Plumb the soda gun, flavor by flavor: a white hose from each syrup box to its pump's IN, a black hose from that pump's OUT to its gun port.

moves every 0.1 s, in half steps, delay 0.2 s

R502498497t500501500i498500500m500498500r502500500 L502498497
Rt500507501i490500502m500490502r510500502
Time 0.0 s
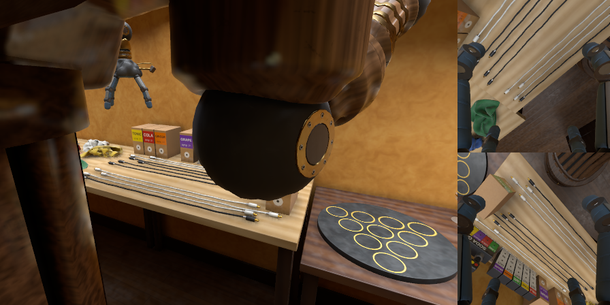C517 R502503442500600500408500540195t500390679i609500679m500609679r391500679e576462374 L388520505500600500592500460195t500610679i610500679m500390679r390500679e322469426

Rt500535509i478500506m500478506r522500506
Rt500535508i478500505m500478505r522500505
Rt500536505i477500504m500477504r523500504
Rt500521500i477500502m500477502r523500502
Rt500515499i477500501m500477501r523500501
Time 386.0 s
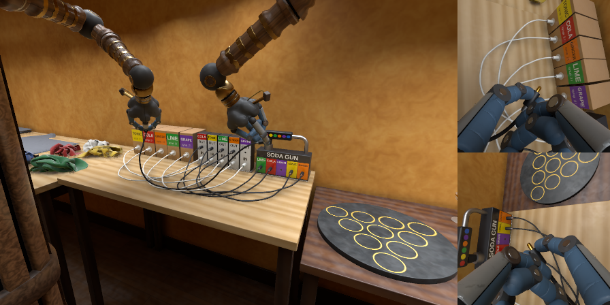C517 R529548450561576521428565475000t500522644i515501677m500475604r486501678e552429387 L410547504480575563477434572000t500477643i513500678m500524603r487499678e357441516

R513500513502476501500e511502454 L609500469500530500500
R513502513502474501500e511510447 L611500470498528499500
R511504512502474501500e511520440 L611502470499528497500
R511504512500474500500e510520442 L610500471499528497500
R512504510500474500500 L609500473499530497500
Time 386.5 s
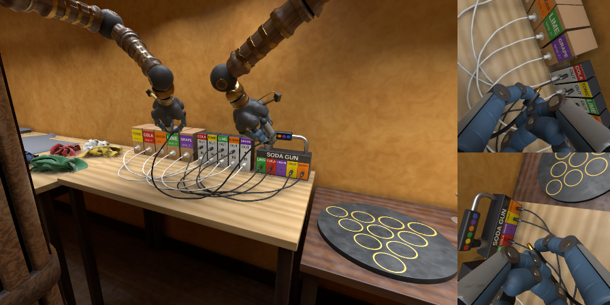C517 R533549455555576535436565459000t500522645i515501677m500475603r486501678e555431374 L442548496496575566497434575000t500477644i513501678m500525602r487499678e379442509

R511504512502474501500 L610500471499530497500e562498467
R510506514502474501500e504498464 L610502474499530497500e560498467
R511508512502474501500e505514453 L611506480499530497500e555504467
R515512514502474501500e502510463 L607516486499530497500e546510470
R522530531500476500500e500520493 L594528502499524497500
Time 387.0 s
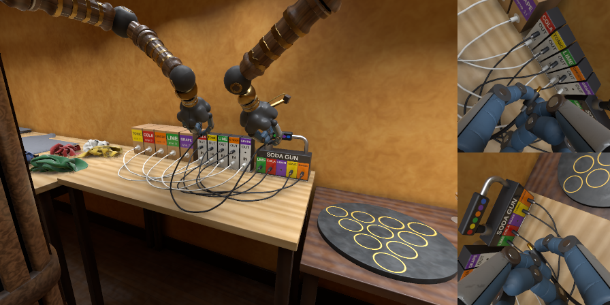C517 R537551460544576547448565445000t500522644i515501677m500475604r486501678e557431362 L474549489514575564518434573000t500477643i513501678m500524602r487499678e396442499

R529556550500480500500e501558498 L577540517499516497500e513516487
R529580557502484501500e499582509 L561550531499510497500e521540478
R526594555502486501500e494582527 L551556536501506498500
R523600553501486498500 L545560541501504498500
R522600550501486498500 L541560543499504497500
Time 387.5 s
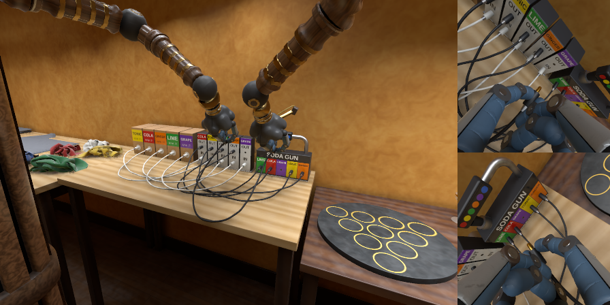C517 R544565471534576555459565436000t500522644i515501677m500475604r486501678e556445364 L497559492525575561529434570000t500477643i513500678m500524603r487499678e405450492

R523592553502486501500e481592526 L536558547498504499500
R523580553502490501500e478586526 L534550551499504497500
R520556546500494500500e480558537 L526536548499504497500
R516530541e484532542 L518524543
R514516540e487518542 L515516543
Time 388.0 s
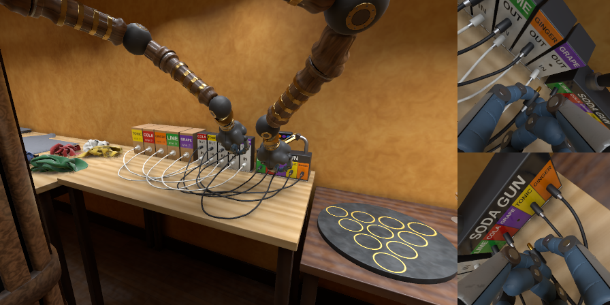C517 R551591486528576559468565432000t500522644i515501677m500475604r486501678e552465373 L510575504527576560531435569000t500477644i513500678m500525602r487499678e409461486

R514510538e488512544 L513512539
R506506523e491508532 L505506525
Re496504514 L499500509
hold
hold
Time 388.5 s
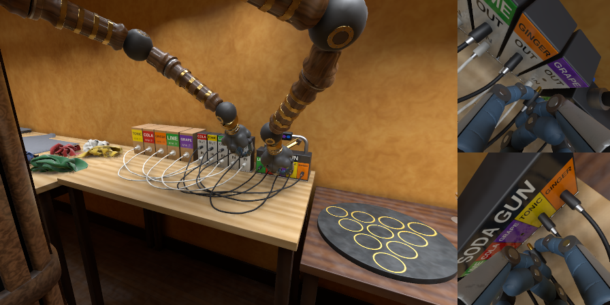C517 R555595495527576559468565431000t500522644i515501677m500476604r486501678e550468380 L514579513527576559532435569000t500477643i513500678m500524602r487499678e410465484

hold
hold
L494498501
R496498499 L494496501
hold
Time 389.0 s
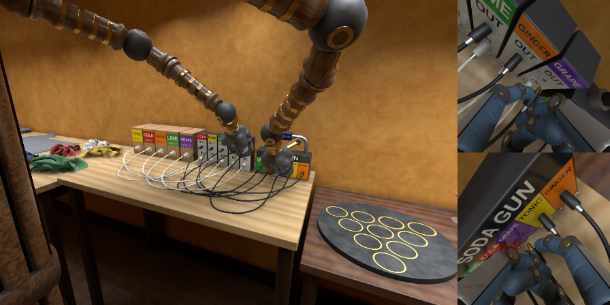C517 R555595495527576559468565431000t500522644i515501677m500475604r486501678e550468380 L514579513528576559531435569000t500477644i513500678m500525602r487499678e409464484

hold
hold
hold
L487488480
L477478459
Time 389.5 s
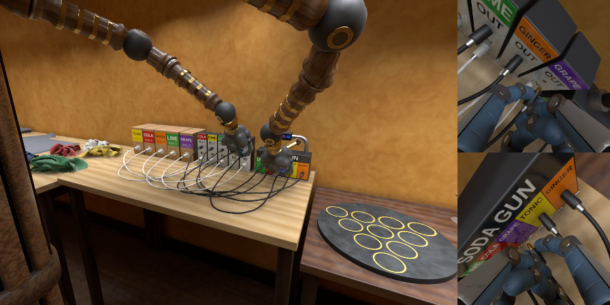C517 R554595495527576559468565431000t500522644i515501677m500476604r486501678e550468380 L513579513528576559531435569000t500477644i513500678m500525602r487499678e409464485

L469476453500498500500
L459480457502494501500e495484508
L439488462502480501500e494492506
L420496469500468500500e495504504
L408500473502462501500e490512505
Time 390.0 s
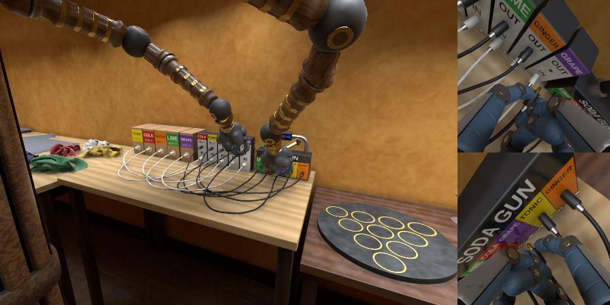C517 R554595495527576559468565431000t500522644i515501677m500475603r486501678e550468380 L505574503526575561529434569000t500477643i513501678m500524602r487499678e406460489

L403502477502462501500e486516507
L402502479502462501500e487520506
L403502480502460501500e484520506
L403504480501460503500e481524507
L402504479501460503500e481524507
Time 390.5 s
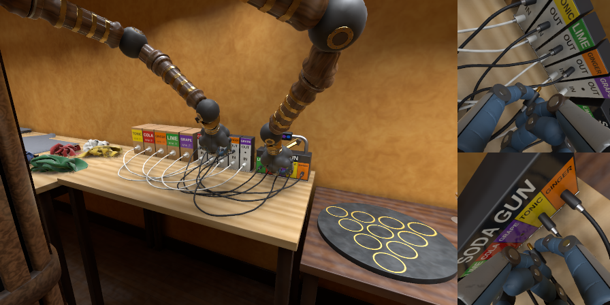C517 R554595495527576559468565431000t500522644i515501677m500475604r486501678e550468380 L480574497505575566504433574000t500477644i513501678m500525602r487499678e401463492

L403502480502460501500
L402502481502460501500
L401504480501460503500
L402504481501462503500
L403506480503462502500e465528510
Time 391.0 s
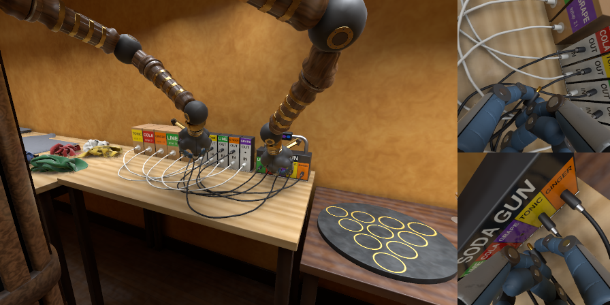C517 R554595495527576559468565431000t500522645i515501677m500475603r486501678e550468380 L454575492481574564478433571000t500477643i513501678m500525602r487499678e392469496

L404510478503460502500e463530509
L407516477501464503500e460534507
L410518477501468503500e471518507
L413522476502468504500e481508507
L415526476502468504500e473520504
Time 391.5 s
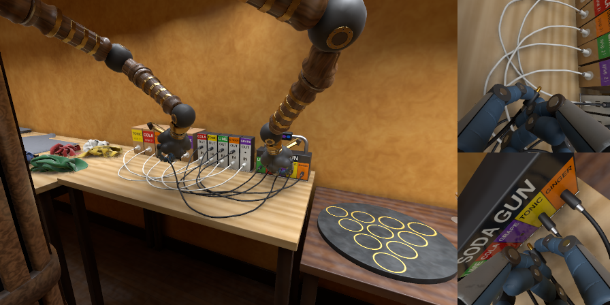C517 R554595495527576559468565431000t500522644i515501677m500475604r486501678e550468380 L428578486460573555456432559000t500477643i513500678m500524602r487499678e381475500

L414528475502470504500e460532503
L414528475502470504500e468520505
L415528476501470503500e476506508
L417528477501470503500e467514507
L423534478501472503500e456528502
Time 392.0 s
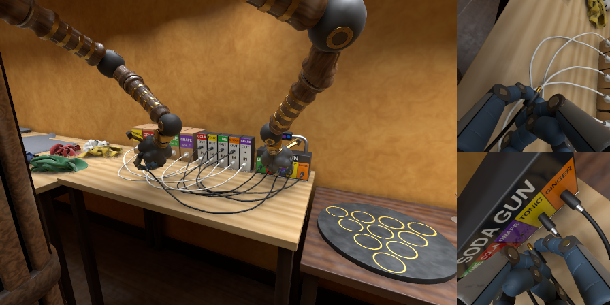C517 R554595495527576559468565431000t500522644i515501677m500475604r486501678e550468380 L404585479444571543444429543000t500477644i513500678m500525602r487499678e372480502

L435540479501476503500
L458538487501484503500
L480536494500494500500
L494536498
L498536499
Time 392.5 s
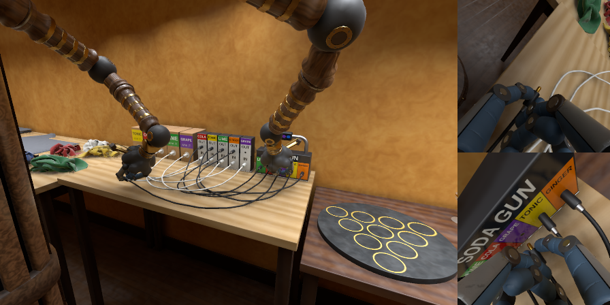C517 R554595495527576559468565431000t500522644i515501677m500475604r486501678e550468380 L388595474435569532438428530000t500477643i513500678m500524602r487499678e364488501

L498522499
hold
hold
hold
hold
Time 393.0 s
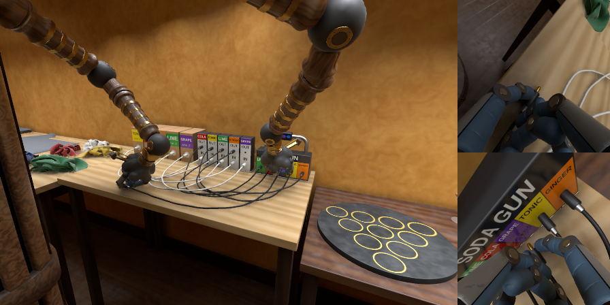C517 R554595495527576559468565431000t500522644i515501677m500476604r486501678e550468380 L388601474435569532438428531000t500477644i513501678m500525602r487500678e364490499

hold
L498500499
hold
hold
L498500499t500492489i505500499r495500499
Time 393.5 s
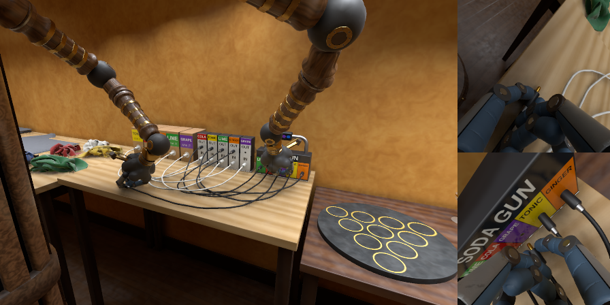C517 R554595495527576559468565431000t500522644i515501677m500475603r486501678e550468380 L388601474436570532438428531000t500477644i513501678m500525602r487500678e364490499

Li509500501m500500509r491500501
Li509500501r491500500
Lt500492488i508500501r492500501
Lt500492487i500499500m500501508r500500501
Lt500492488i496499500r504500501
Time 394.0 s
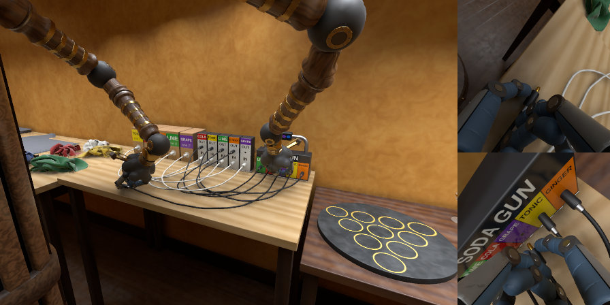C517 R554595495527576559468565431000t500522644i515501677m500475604r486501678e550468380 L388601474436570532438428531000t500477643i522501678m500524602r478500678e364490499

hold
Lt500492490
Li498500500r502500500
Lt500492490
hold
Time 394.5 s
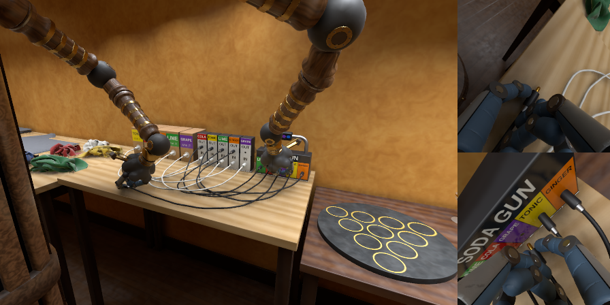C517 R554595495527576559468565431000t500522644i515501677m500475603r486501678e550468380 L388601474436570532438428531000t500477644i518500678m500524602r482500679e364490499

hold
Lt500492488
L498500499501504503500t500492487
L499504497503510507500
L499508494506512509500
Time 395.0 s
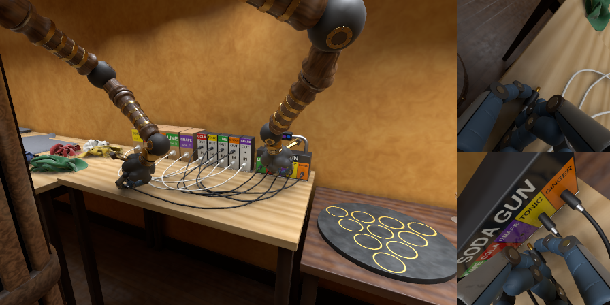C517 R554595495527576559468565431000t500522644i515501677m500475604r486501678e550468380 L388601474435569533439428531000t500477643i517500679m500524602r482500679e365490499

L499510494507506512500t500493489
L497508498506502509500t500493490
L497506498502500504500i500499501r501499500
Lt500492491i500498501r501498500
hold
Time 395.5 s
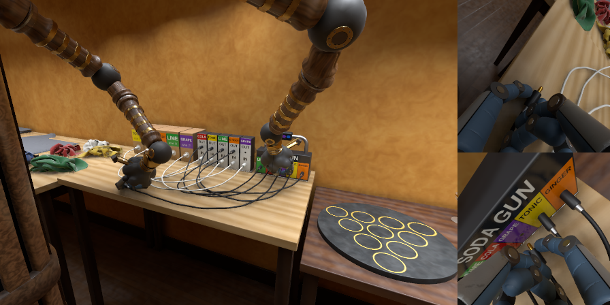C517 R554595495527576559468565431000t500522645i515501677m500475603r486501678e550468380 L389602474432562539446422531000t500477642i517501679m500525601r483501679e371493495

Lt500492488r501497500
Li481499488r519499489
hold
Lt500492489i482499489
Lt500492490
